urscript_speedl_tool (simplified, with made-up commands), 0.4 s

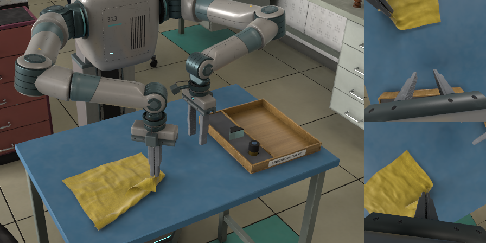R -62 996 1282, 0 100 0, 98 0 -21, 2. L 70 983 1461, 0 100 0, -53 1 85, 55. Base. Camera 1893, 1 54 84, 100 -2 0

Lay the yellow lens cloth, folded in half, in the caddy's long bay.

right: speedl(in_tool([-0.028, 0.092, 0.024, -0.01, -0.01, -0.48]), a=5)
right: rq_move(247)
left: speedl(in_tool([-0.001, 0.000, 0.000, 0.00, 0.00, 0.00]), a=5)
left: rq_move(146)
set_base([0.000, 0.000, 0.000])
